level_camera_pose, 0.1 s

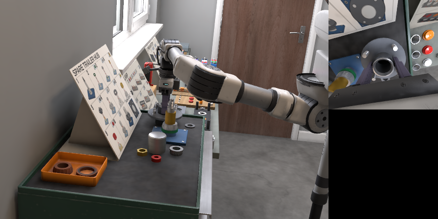R 39 509 1494, 0 100 0, 12 0 99, 56. Base. Camera 567, 2 33 95, 100 -7 0
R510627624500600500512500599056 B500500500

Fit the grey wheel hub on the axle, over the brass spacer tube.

R510624624499600500512500599046
